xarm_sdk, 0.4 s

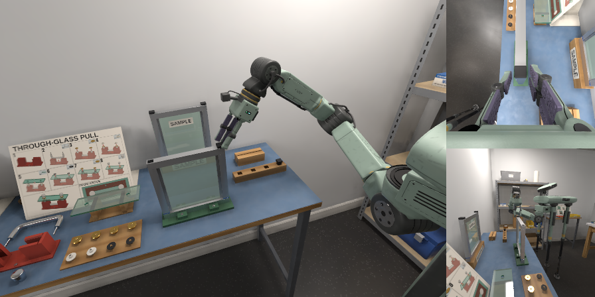R 629 318 284, 11 56 -82, 98 -19 -1, 34. Base. Camera 87 570 616, 78 -35 -52, -45 -89 -8
arm.set_servo_cartesian([628.6, 318.3, 283.5, -179.5, -35.0, 78.6])
arm.set_gripper_position(244)
base.move(0.0, 0.0, 0.0)

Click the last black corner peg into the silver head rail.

arm.set_servo_cartesian([627.8, 316.6, 290.3, -179.6, -35.0, 78.7])
arm.set_gripper_position(286)
base.move(0.0, 0.1, 0.0)
